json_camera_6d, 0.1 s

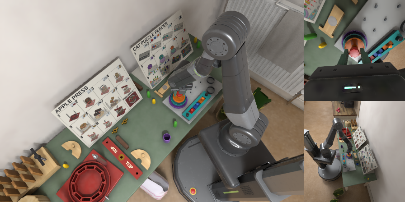R 155 -41 1102, 3 45 89, 100 -6 0, 37. Base. Camera 1068, -3 -45 -89
{"arm": {"position": [0.155, -0.041, 1.102], "rotation": [-0.057, -0.891, 0.450, 0.998, -0.063, 0.002], "gripper": 0.037}, "base": [0.000, 0.000, 0.000]}

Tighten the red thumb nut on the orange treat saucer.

{"arm": {"position": [0.155, -0.042, 1.102], "rotation": [-0.489, -0.772, 0.406, 0.872, -0.447, 0.201], "gripper": 0.037}, "base": [0.000, 0.000, 0.000]}
